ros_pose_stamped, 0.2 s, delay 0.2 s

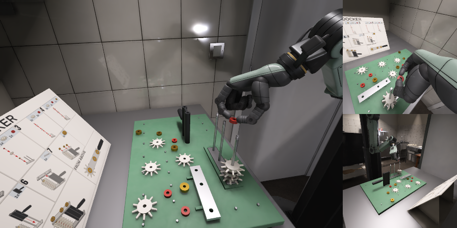R 478 115 205, 32 27 -91, 65 -76 1, 6, tips 22 38 129, 24 72 131, 8 53 78, -13 51 70. Base. Camera 631 481 422, 2 -89 -46, -100 0 -4
pose: {position: {x: 0.4785, y: 0.1154, z: 0.2047}, orientation: {x: -0.916, y: -0.338, z: -0.203, w: 0.070}}
gripper: {position: 0.0057}
thumb: {thumb_x: 0.0225, thumb_y: 0.0378, thumb_z: 0.1289}
index: {index_x: 0.0243, index_y: 0.0718, index_z: 0.1305}
middle: {middle_x: 0.0081, middle_y: 0.0533, middle_z: 0.0780}
ring: {ring_x: -0.0134, ring_y: 0.0508, ring_z: 0.0698}
base: {forward: 0.0000, left: 0.0000, turn_left: 0.000}

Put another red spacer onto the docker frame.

pose: {position: {x: 0.4701, y: 0.1260, z: 0.1939}, orientation: {x: -0.913, y: -0.345, z: -0.204, w: 0.076}}
gripper: {position: 0.0000}
thumb: {thumb_x: 0.0225, thumb_y: 0.0408, thumb_z: 0.1279}
index: {index_x: 0.0243, index_y: 0.0698, index_z: 0.1305}
middle: {middle_x: 0.0081, middle_y: 0.0533, middle_z: 0.0790}
ring: {ring_x: -0.0134, ring_y: 0.0508, ring_z: 0.0708}
base: {forward: 0.0001, left: 0.0000, turn_left: 0.000}
